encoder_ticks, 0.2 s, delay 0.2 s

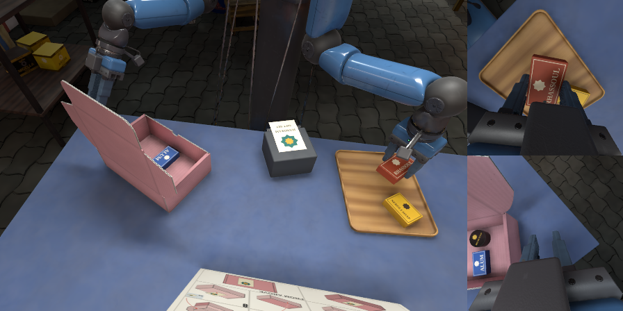R joints 0 -11 116 0 -67 0, 501 -217 135, 62 0 -79, 0 -100 0, 26. L joints 70 -5 110 -6 -104 89, 168 527 83, -10 4 -99, 33 94 1, 54. Torso joints 741. Base. Camera 770 442 638, -52 -37 -77, -60 80 2
2052,1925,3371,2049,1281,2046,26,2845,1989,3299,1976,863,3062,54,741,0,0,2048

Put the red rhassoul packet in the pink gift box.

2052,1924,3372,2050,1281,2046,26,2616,1977,3357,1976,845,2944,52,741,0,0,2048
